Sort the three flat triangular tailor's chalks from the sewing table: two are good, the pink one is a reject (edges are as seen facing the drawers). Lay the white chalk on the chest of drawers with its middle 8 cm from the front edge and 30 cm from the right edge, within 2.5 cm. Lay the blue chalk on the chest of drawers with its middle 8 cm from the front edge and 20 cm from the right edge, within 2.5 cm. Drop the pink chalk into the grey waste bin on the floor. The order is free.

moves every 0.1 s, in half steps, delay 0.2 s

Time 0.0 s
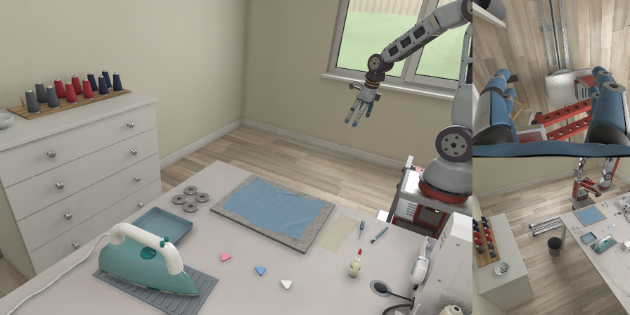C528 R644621576491599512567497574126t518426647i518574647m482574647r482426647e687501503

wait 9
R497500501
R482500499505498503500t500504500i500496500m500496500r500504500
R466500498512496507500t500507500i500493500m500493500r500507500
R451500496518494513500t500510500i500490500m500490500r500510500
R441500497523494516500t500510500i500490500m500490500r500510500
R430500495525494520500t500509500i500490500m500490500r500510500
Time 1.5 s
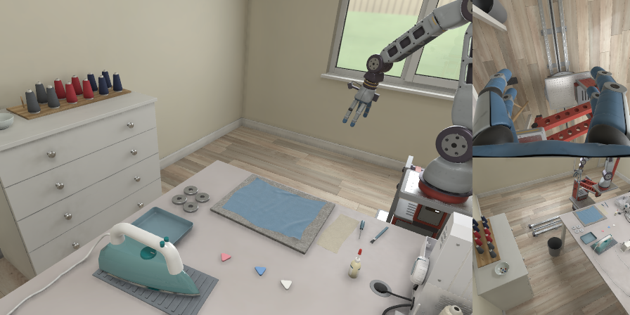C528 R639621576487598518566495575121t518432647i518568647m482568647r482432647e687501502

R421500492525492524500t500507500i500490500m500490500r500510500
R414500488526492527500t500505500i500489500m500489500r500511500
R411502481525490529500t500505500i500489500m500489500r500511500
R407502472522488530500t500506500i500489499m500489499r500511499
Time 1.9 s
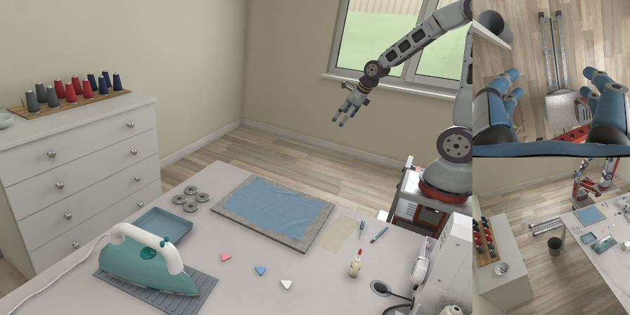C528 R623621575472590533563491577097t518443647i518556647m482556647r482444647e685501500

R404502461522488530500t500507500i500489494m500489494r500511494
R401502447516486531500t500508499i500489489m500489489r500511489
R403500436512484531500t500508497i500489486m500489486r500511486
R408502428508482526500t500509494i500490489m500490489r500510489
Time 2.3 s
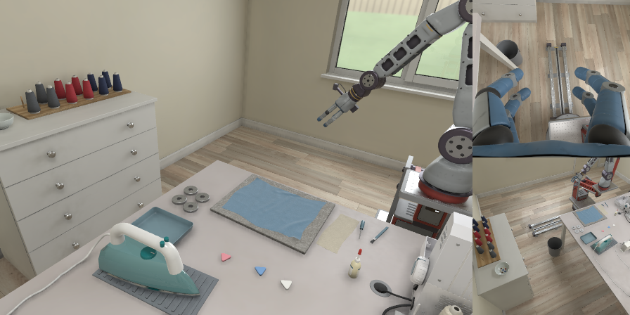C528 R603621569452576544559490580075t518450647i518541644m482541644r482459644e679502501

R414502422505482522500t500509491i500496494m500496494r500503494
R422504417502480520500t500510488i500497498m500497498r500503498
R429504413501478517500t500510489
R435504407501478514500t500507498i500494498m500494498r500506498
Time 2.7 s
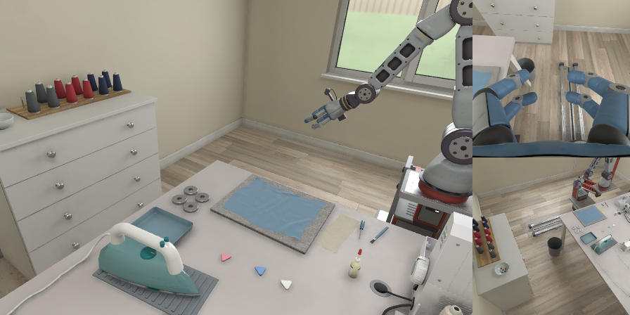C528 R584621554435564541550495587052t518462639i518530631m482530631r482469631e670504500

R441504401498478511500t500507503i500484494m500484494r500516494
R449504399499476506500t500495503i500501500m500501500r500499500
R455506398500474504500t500498496r500495501
R460506396500472504500t500499496i500506502m500506502r500494502
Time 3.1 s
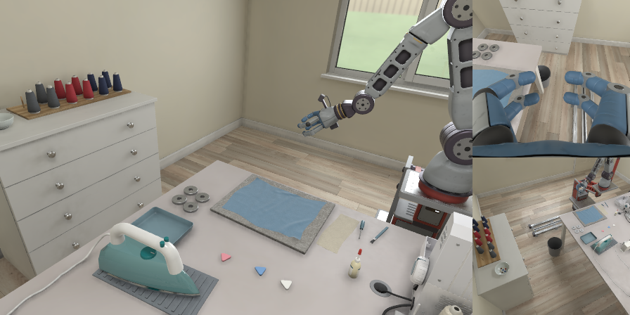C528 R571622534424557530536499593033t518472635i518521628m482521628r482479628e664505497

R464508394499472502500t500503496i500504501m500504501r500496501
R469510392500470500500
R474512393500470500500
R478514393500470500500
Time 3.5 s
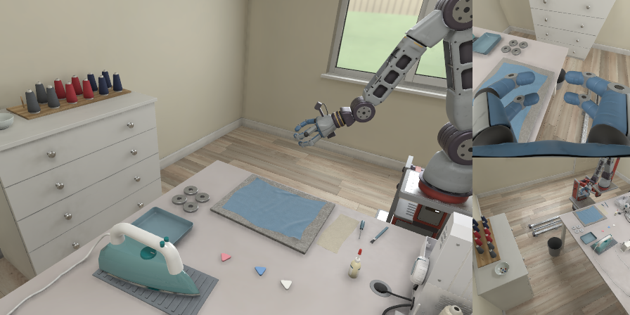C528 R562623511418556515518499598042t518471631i518528630m482528630r482472630e659506492

R482516391499470497500
R488518389499470497500
R492520390500470496500
R494524391500470496500
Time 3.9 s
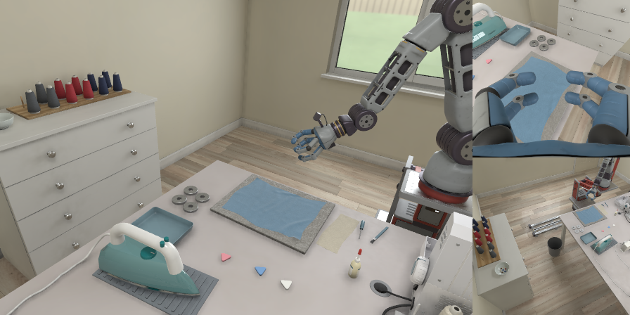C528 R558626488418557498496499600042t518471630i518529631m482529631r482471630e655508486

R497526393500470496500
R502528393500470496500
R504530393500470496500
R506534394500470496500
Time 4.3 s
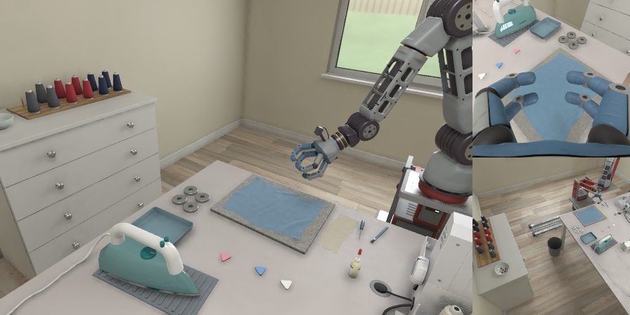C528 R557631464422559481475498597042t518471630i518529631m482529631r482471630e649511479

R511536397501470494500
R514538401501472494500
R513538410500476496500
R512540426499480497500
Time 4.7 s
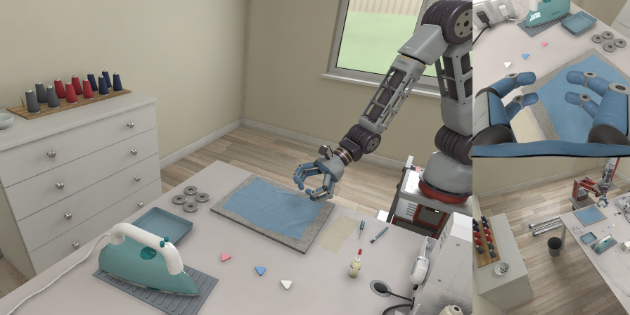C528 R559639442430563466455498589042t518471630i518529631m482529631r482471630e643515471

R509534442499484497500
R505520468
R502506489
hold
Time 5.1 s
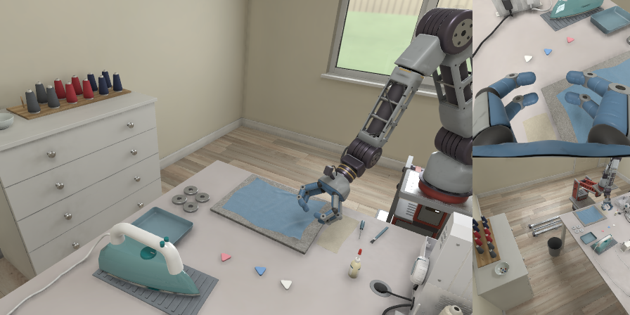C528 R561647427436564458444499583042t518471630i518529631m482529631r482471630e638520465

hold
R487504483498496499500
R473508463498490499500
R460516446498486499500
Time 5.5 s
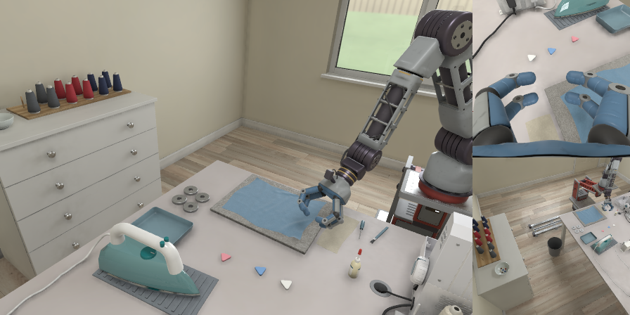C528 R560647425437564456443500582042t518471630i518529631m482529631r482471630e637520465

R453518434496484500500
R447526421498480499500
R444528415500478500500
R444532412500478500500
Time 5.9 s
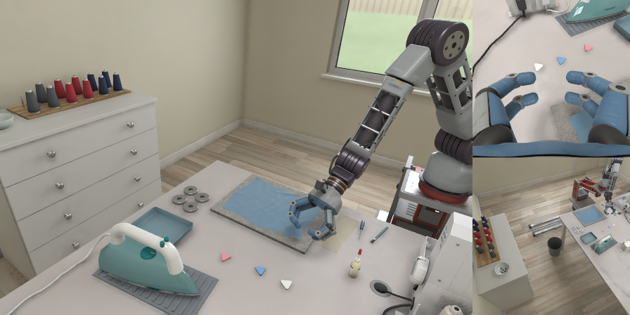C528 R551651411443564448434502575042t518471630i518529631m482529631r482471630e629528459

R448536417500480500500
R460542436502484501500
R472546453502490501500
R483544474
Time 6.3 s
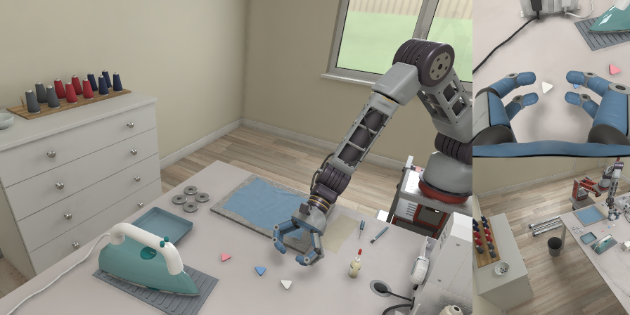C528 R540659394451565441424501565042t518471630i518529631m482529631r482471630e620540452

R491536488500498500500
R498520496
hold
hold
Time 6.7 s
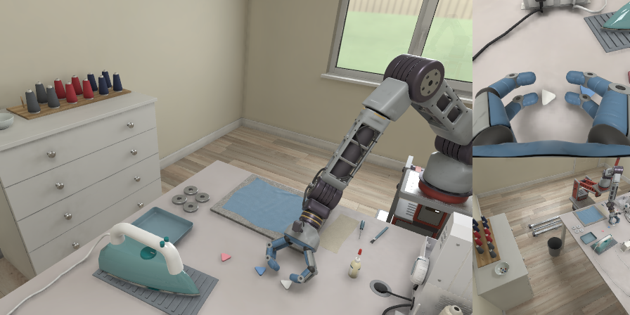C528 R538666390453565440422501563042t518471630i518529631m482529631r482471630e616547449

hold
R500502500
R501506498
R499510497502500501500
R500510496
R502510497
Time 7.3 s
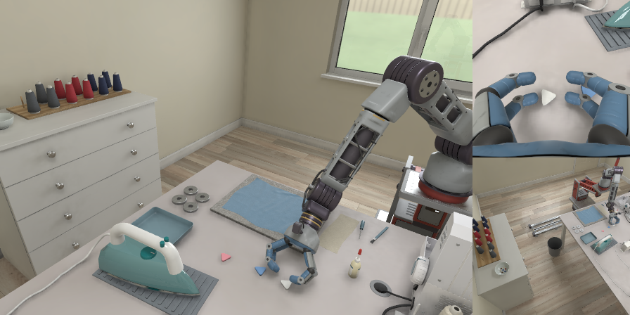C528 R538667390452565440422501563042t518471630i518529631m482529631r482471630e616548448

R502510497500498500500
R499510497
R499510497
R499512497
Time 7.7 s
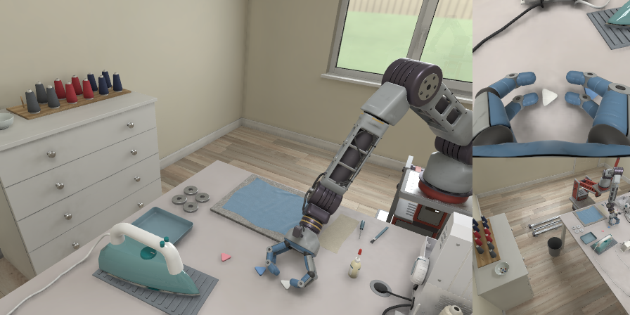C528 R538669389453565441422500562042t518471630i518529631m482529631r482471630e615549448

R499512497
R498512499
R500500500
hold
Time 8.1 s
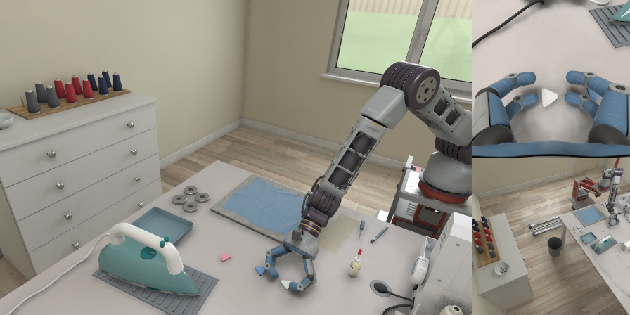C528 R538671389453565440422500562042t518471630i518529631m482529630r482471630e614551447

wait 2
Rr500501500
hold
Rt500502500i500499500m500499500
Rt500505500i500496500m500496500r500504500
Rt500509500i500492500m500492500r500507500
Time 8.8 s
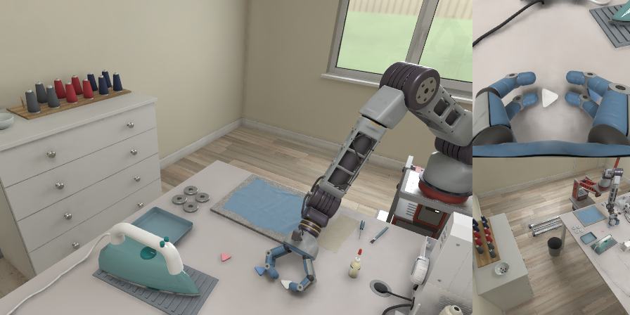C528 R538671389453565440422500562042t518471630i518529631m482529630r482471630e614551447

Rt500503500i500495500m500490500r500510500
Rt500501500i500495500m500495500r500505500
Rt500500501i500495500m500496500r500505500
Rt500501500m500500499r500499500
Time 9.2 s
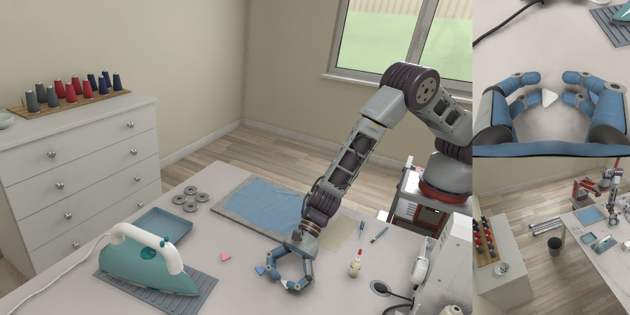C528 R538671389453565440422500562030t518477630i518523631m482522631r482478631e614551447

Rt500503500m500500499
Rt500500499m500498499r500502499
Rt500501499i500497498m500495498r500506498
Rt500503498i500494497m500492497r500509497
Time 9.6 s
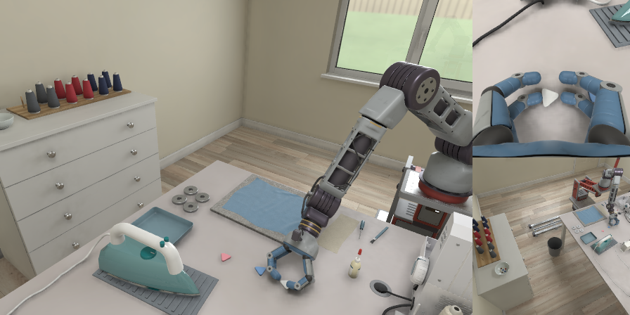C528 R538671389453565440422500562024t518479630i518519630m482522630r482478631e614551447

Ri500494497m500491497
R502500501
hold
R500500500i500500501m500492497
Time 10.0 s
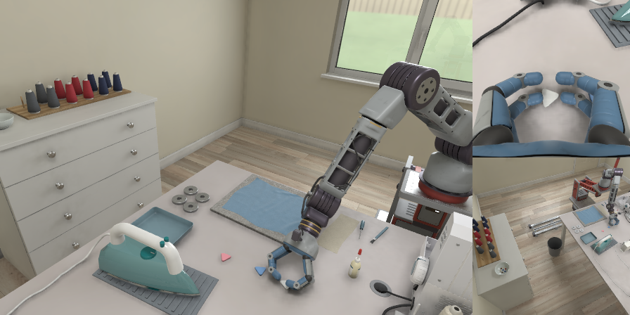C528 R538671389453565440422500562015t518482629i518513628m482522631r482479631e614551447

R500496500t500499501i500501501
R500490500t500499500i500500501
R500480500t500499500i500500499m500491496
R500474500t500501499i500499499
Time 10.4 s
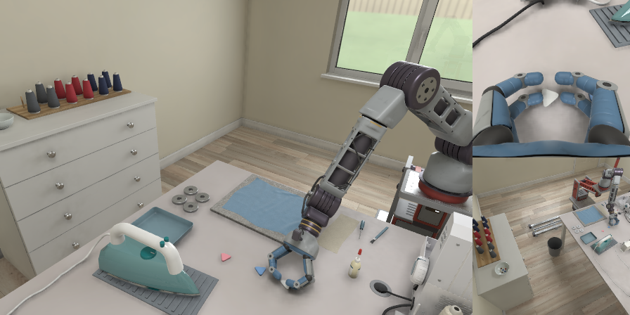C528 R538670389453565440422500562016t518481629i518513628m482522631r482479631e615550447

R500464500t500501500
R500458500
R500466500
hold
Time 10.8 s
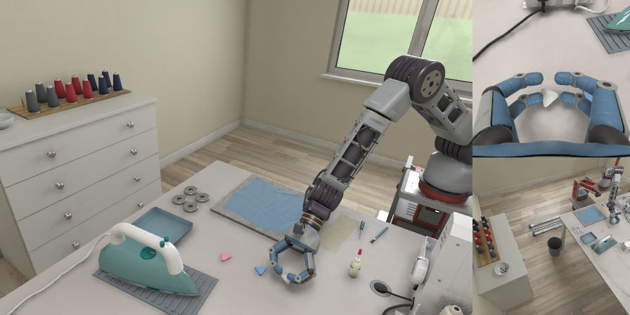C528 R538663389453565440422500562014t518482629i518512627m482522631r482479631e618545449

hold
hold
hold
hold
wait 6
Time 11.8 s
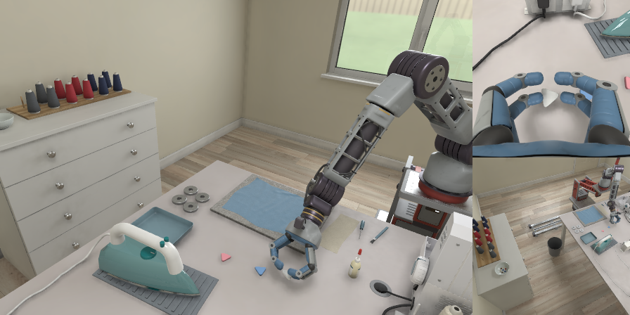C528 R538661389453565440422500562014t518482629i518512627m482522631r482479631e618544449

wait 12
R502480508502502501500
R506460518501504503500
R508440529500506504500
R509434538500510504500
R509422555500514504500
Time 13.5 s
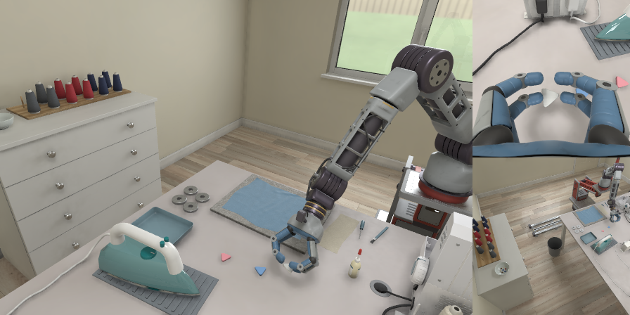C528 R539654392450564442423498564014t518482629i518512627m482522631r482479631e622538452

R511422567497518505500
R509424578494522506500
R509434582495526504500
R506442590495528504500
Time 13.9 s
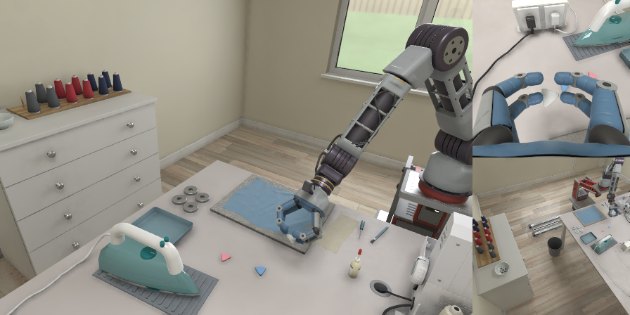C528 R541638406440561447432497573014t518482629i518512627m482522631r482479631e633525460

R506448595495530504500
R503456600495530504500
R503462600495532504500
R503470603498532503500
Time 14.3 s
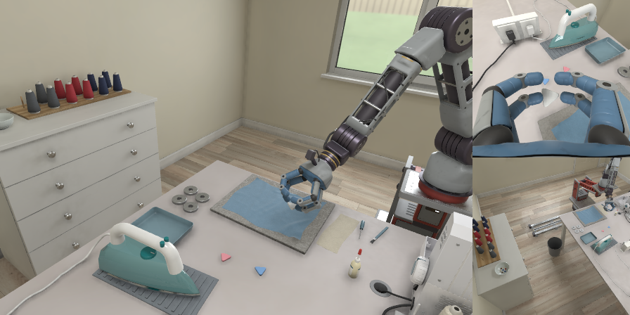C528 R542626426429557459449499586014t518482629i518512627m482522631r482479631e642516468

R502474604498532503500
R498480607499532502500
R498484607500532500500
R500488608500530500500
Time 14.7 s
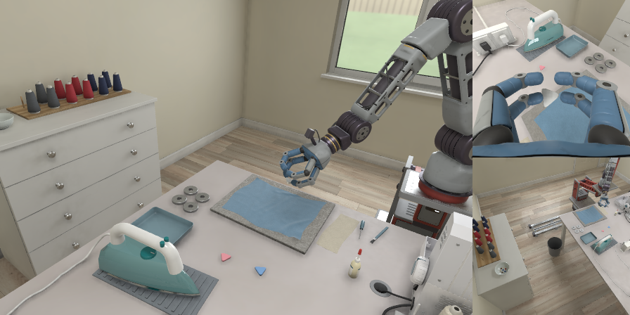C528 R542621449420555475470500595014t518482629i518512627m482522631r482479631e649511475

R500490608500530500500
R497492608500528500500
R494496606501526498500
R490498609501524498500
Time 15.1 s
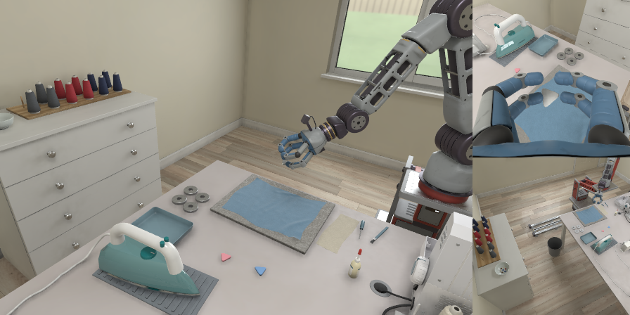C528 R542618472417555492491500600014t518482629i518512627m482522631r482479631e652509481

R486496608501522498500
R481498608501520498500
R478500606501520498500
R476500605501520498500
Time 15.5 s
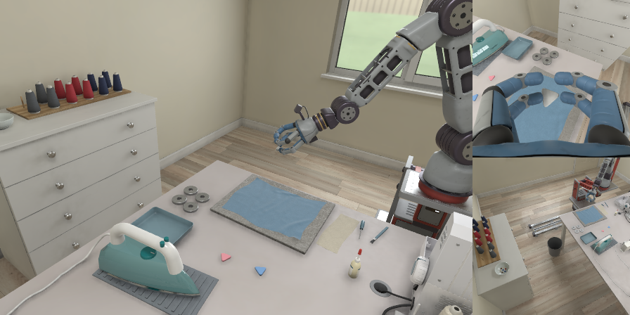C528 R539618495417556505507500600014t518482629i518512627m482522631r482479631e651510488

R475498602500518496500
R479498593500516496500
R482500580499514497500
R488500563501510498500
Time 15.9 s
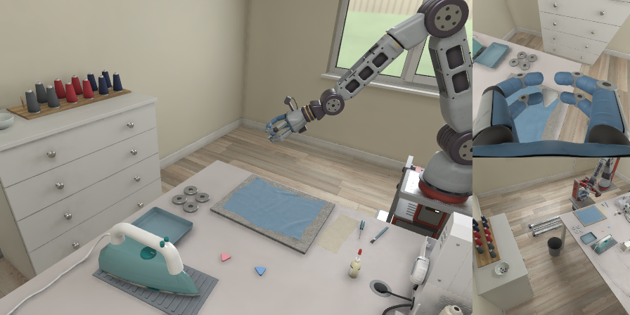C528 R534618517420558516519500598014t518482629i518512627m482522631r482479631e648512494

R493500547501508498500
R498500527
hold
hold
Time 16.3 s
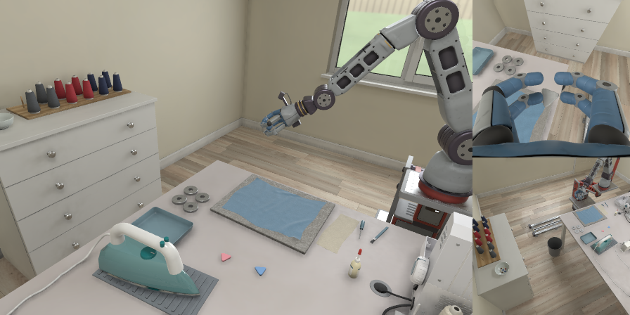C528 R532618527422559520525500597014t518482629i518512627m482522631r482479631e646514498

hold
hold
hold
hold
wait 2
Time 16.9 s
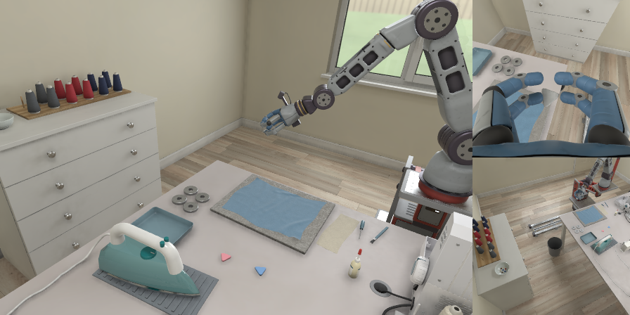C528 R533618527422559520525500597014t518482629i518512627m482522631r482479631e646513498

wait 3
B500499500
B500495500
B500490500
B500484500
B500479500
B500473500
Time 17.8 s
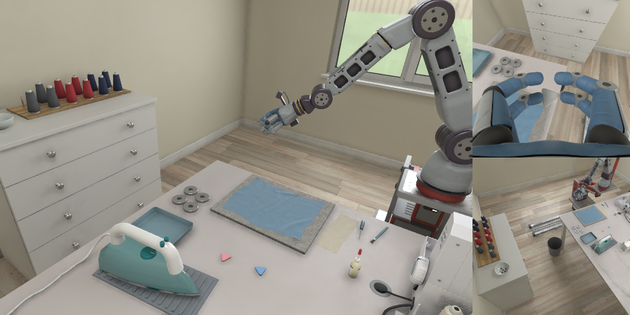C528 R529618529422559520525500597014t518482629i518512627m482522631r482479631e643513500

B500468500
B500463500
B500459500
B500454500
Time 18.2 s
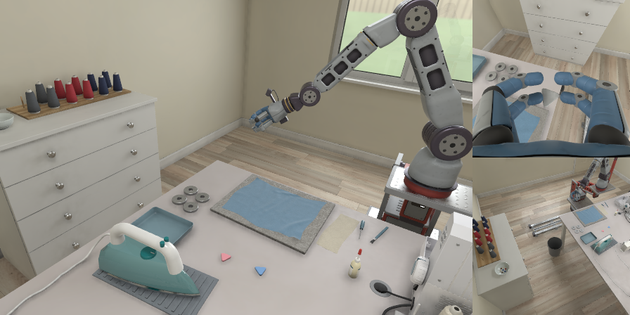C528 R519618537422559520525500597014t518482629i518512627m482522631r482479631e632513507

B500450500
B500446500
B499442499
B499438499
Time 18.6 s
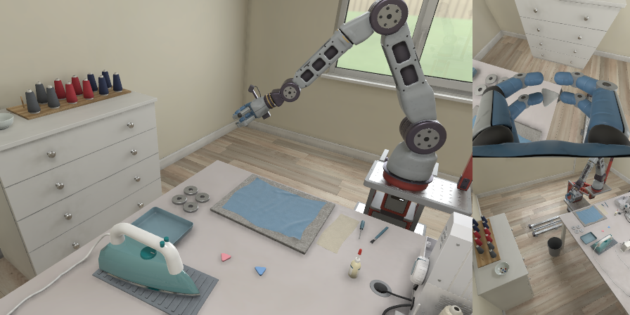C528 R501618548422559520525500597014t518482629i518512627m482522631r482479631e614513519

B500435500
B501433500
B500430500
B499428500
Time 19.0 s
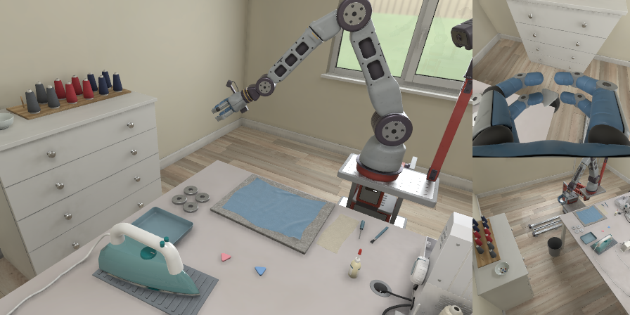C528 R478618563422559520525500597014t518482629i518512627m482522631r482479631e592513534

B500426500
B501425500
B500424500
B499424500
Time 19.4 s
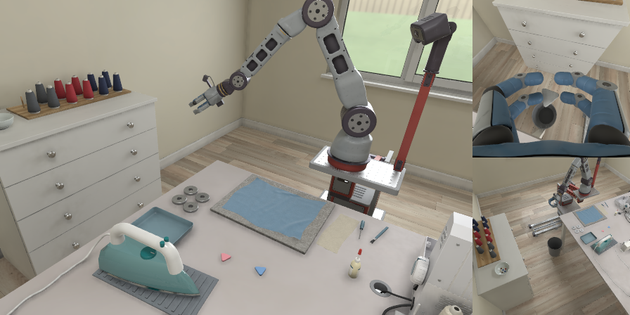C528 R452618581422559520525500597014t518482629i518512627m482522631r482479631e566513551

B500424499
B500424499
B500424500
B500425500
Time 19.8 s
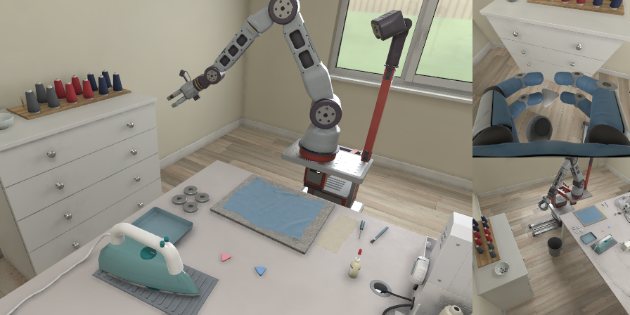C528 R425618599422559521525500597014t518482629i518512627m482522631r482479631e539513569

B500427500
B500429500
B500432500
B500434500
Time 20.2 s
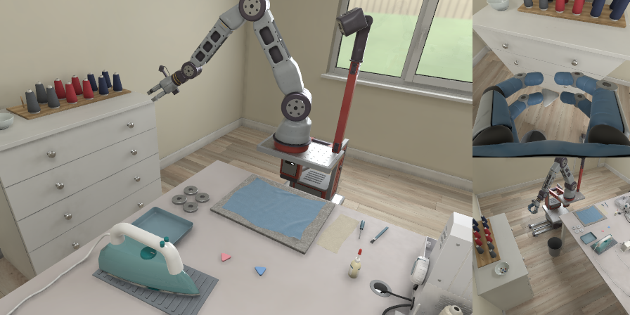C528 R399618616422559521525500597014t518482629i518512627m482522631r482479631e513513586

B500437500
B500440500
B500444499
B500447499
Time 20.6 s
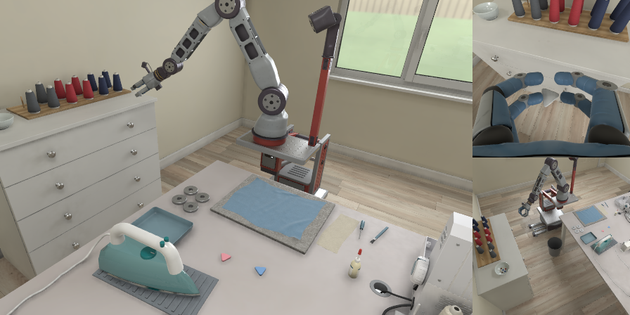C528 R377618631422559521525500597014t518482629i518512627m482522631r482479631e490513601

B500451500
B500456500
B500461500
B500466500
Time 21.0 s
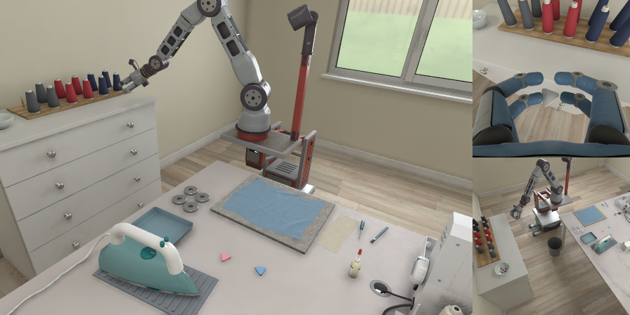C528 R359618643422559521525500597014t518482629i518512627m482522631r482479631e473513613

B500471500
B500476500
B500481500
B500486500
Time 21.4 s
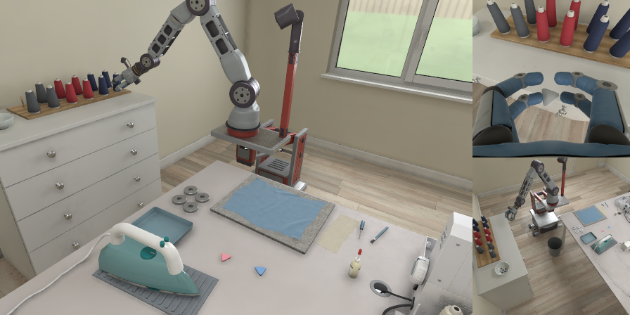C528 R349618650422559521525500597014t518482629i518512627m482522631r482479631e462513620

B500492500
hold
hold
hold
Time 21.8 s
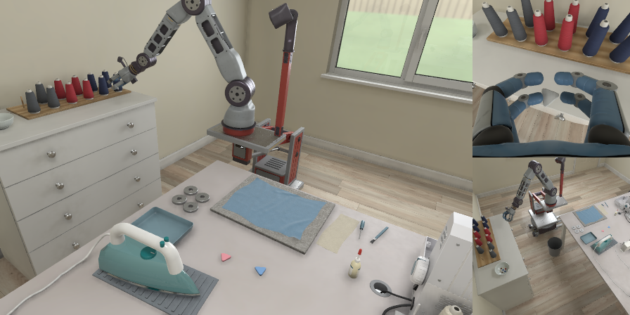C528 R345618652422559521525500597014t518482629i518512627m482522631r482479631e459513622

hold
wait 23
R483510501
R465520504499498497500
R447530506499498495500
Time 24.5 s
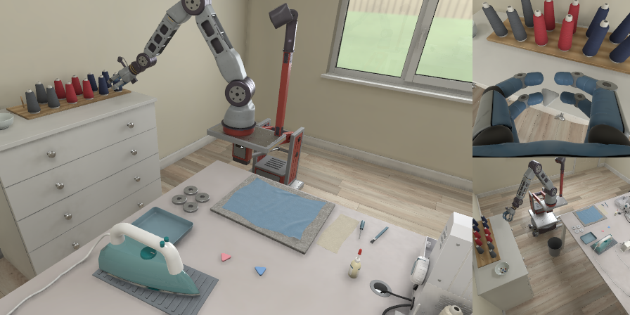C528 R344618652422559521525500597014t518482629i518512627m482522631r482479631e458514623

R439536508499498495500
R436550506499498495500
R442556507
R456558504499500497500
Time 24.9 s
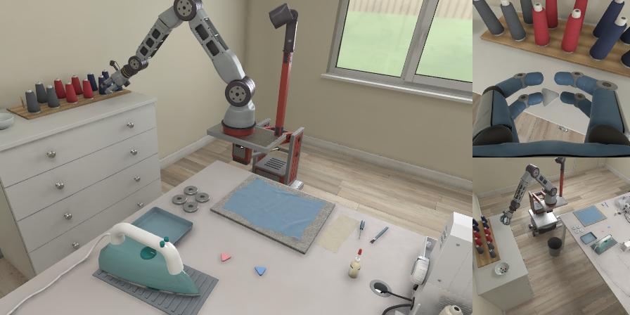C528 R332627654424562519524500597014t518482629i518512627m482522631r482479631e446522625

R470554503
R485544502
R492532502
R497518501
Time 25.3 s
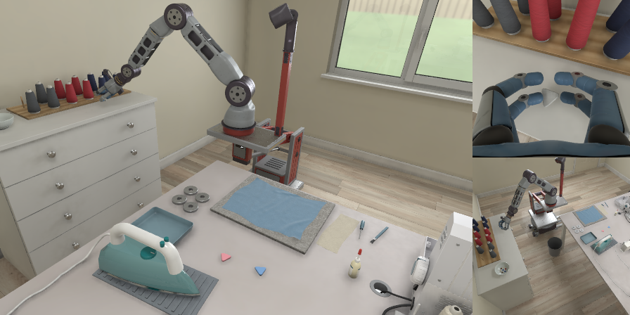C528 R325638655425563519524500597014t518482629i518512627m482522631r482479631e437531627

hold
hold
hold
hold
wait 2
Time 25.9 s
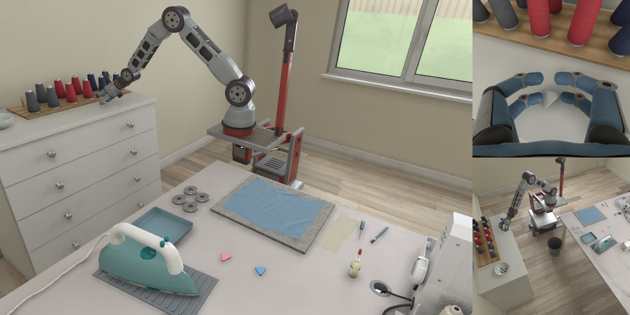C528 R325640655425563519524500597014t518482629i518512627m482522631r482479631e436532627

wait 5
R500504500
R500506500498498499500
R500508500
R500508500
R501512498
R500512500
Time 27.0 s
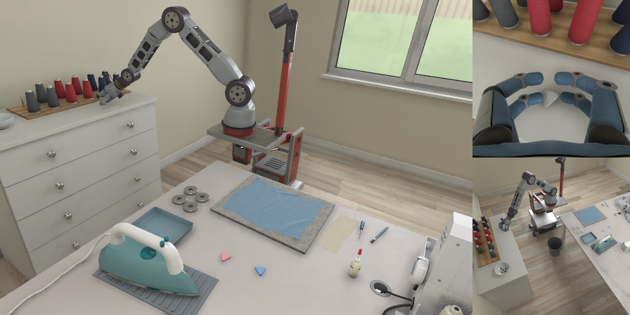C528 R325641655425564518523500597014t518482629i518512627m482522631r482479631e435533628

R500512500
R500512500
R500512500
R500512500
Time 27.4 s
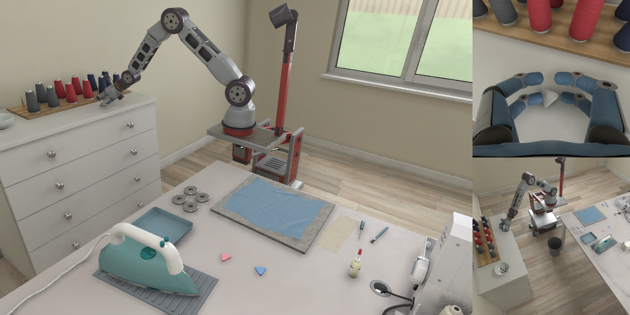C528 R325644655425564518523500597014t518482629i518512627m482522631r482479631e434534628

R500512500
R500512500
R500512500
R500500500
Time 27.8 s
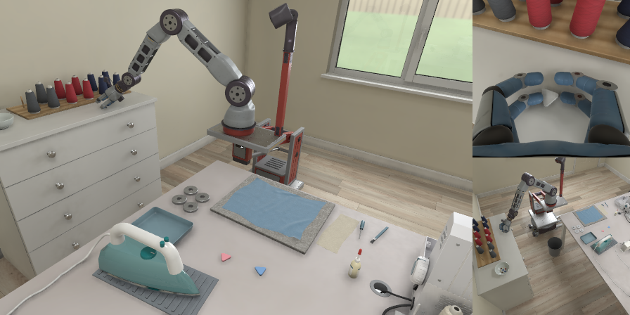C528 R325646655425564518523500597014t518482629i518512627m482522631r482479631e433536628

hold
hold
hold
hold
